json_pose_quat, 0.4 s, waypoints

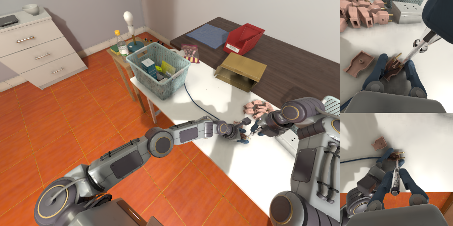R 557 -170 118, 6 0 -100, -2 -100 0, 12. L 568 -168 15, 42 -78 -47, -88 -48 0, 38. Base. Camera 215 37 558, 42 28 -87, 55 -83 0
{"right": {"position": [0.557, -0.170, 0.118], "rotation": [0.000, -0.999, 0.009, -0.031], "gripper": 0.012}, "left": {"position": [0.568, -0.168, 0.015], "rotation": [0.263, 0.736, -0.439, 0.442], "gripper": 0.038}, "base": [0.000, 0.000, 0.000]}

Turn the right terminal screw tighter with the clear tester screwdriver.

{"right": {"position": [0.557, -0.170, 0.116], "rotation": [0.003, -1.000, 0.004, -0.029], "gripper": 0.000}, "left": {"position": [0.568, -0.168, 0.014], "rotation": [0.262, 0.737, -0.439, 0.442], "gripper": 0.030}}
